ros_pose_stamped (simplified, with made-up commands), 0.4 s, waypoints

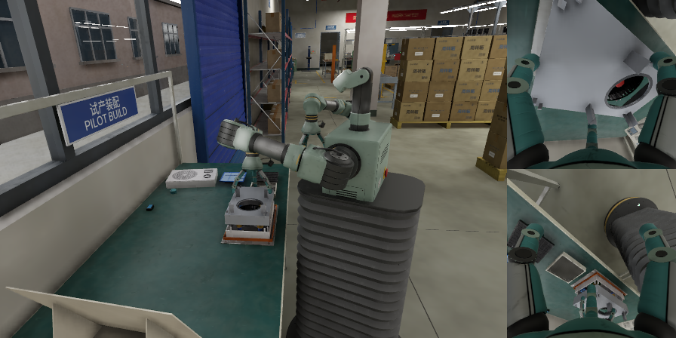R 325 -344 1044, 1 1 -100, -63 78 0, 142, tips 0 -82 147, 71 41 146, -71 41 146. L 451 25 953, -10 23 -97, -99 11 13, 142, tips 0 92 140, 74 -42 144, -78 -44 141. Base. Camera -200 1107 1545, 48 -80 -36, -87 -50 -3
right_pose: {position: {x: 0.3248, y: -0.3439, z: 1.0437}, orientation: {x: -0.334, y: 0.943, z: 0.002, w: 0.003}}
right_gripper: {position: 0.1421}
right_thumb: {thumb_x: 0.0000, thumb_y: -0.0819, thumb_z: 0.1467}
right_index: {index_x: 0.0710, index_y: 0.0410, index_z: 0.1463}
right_middle: {middle_x: -0.0713, middle_y: 0.0412, middle_z: 0.1463}
left_pose: {position: {x: 0.4506, y: 0.0254, z: 0.9529}, orientation: {x: -0.656, y: 0.744, z: 0.122, w: 0.039}}
left_gripper: {position: 0.1421}
left_thumb: {thumb_x: 0.0000, thumb_y: 0.0915, thumb_z: 0.1399}
left_index: {index_x: 0.0735, index_y: -0.0416, index_z: 0.1437}
left_middle: {middle_x: -0.0783, middle_y: -0.0436, middle_z: 0.1410}
base: {forward: 0.0000, left: 0.0000, turn_left: 0.000}

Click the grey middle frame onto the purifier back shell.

right_pose: {position: {x: 0.3246, y: -0.3441, z: 1.0437}, orientation: {x: -0.334, y: 0.943, z: 0.001, w: 0.003}}
right_thumb: {thumb_x: 0.0000, thumb_y: -0.0820, thumb_z: 0.1463}
right_index: {index_x: 0.0711, index_y: 0.0412, index_z: 0.1462}
right_middle: {middle_x: -0.0712, middle_y: 0.0413, middle_z: 0.1464}
left_pose: {position: {x: 0.4507, y: 0.0245, z: 0.9476}, orientation: {x: -0.656, y: 0.745, z: 0.120, w: 0.036}}
left_thumb: {thumb_x: -0.0010, thumb_y: 0.0706, thumb_z: 0.1479}
left_index: {index_x: 0.0545, index_y: -0.0286, index_z: 0.1497}
left_middle: {middle_x: -0.0573, middle_y: -0.0256, middle_z: 0.1490}
